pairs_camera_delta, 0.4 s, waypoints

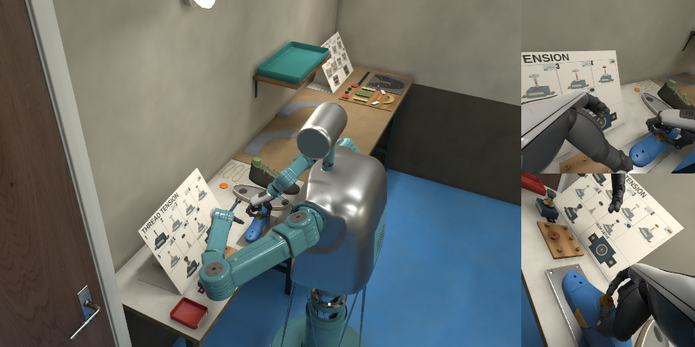R -8 183 2015, -3 81 58, -100 -6 4, 11, tips 16 29 107, 20 64 108, 6 45 63. L -115 173 1834, 48 28 83, 81 22 -54, 85, tips 15 3 125, 21 -96 125, 4 -96 126. Base. Camera 1405, 2 -81 -59

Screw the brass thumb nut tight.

R: position x=+0 y=+1 z=-1 rotation rx=+0.0 ry=+0.4 rz=+0.2 grip=+6 thumb thumb_x=-1 thumb_y=-4 thumb_z=+1 index index_x=-3 index_y=+4 index_z=+0 middle middle_x=+0 middle_y=+0 middle_z=+0 | L: position x=+0 y=+0 z=+0 grip=+1 thumb thumb_x=+0 thumb_y=+1 thumb_z=+0 index index_x=+0 index_y=+0 index_z=+0 middle middle_x=+0 middle_y=-1 middle_z=+0 | base forward=+0 left=+0 turn_left=+0.0
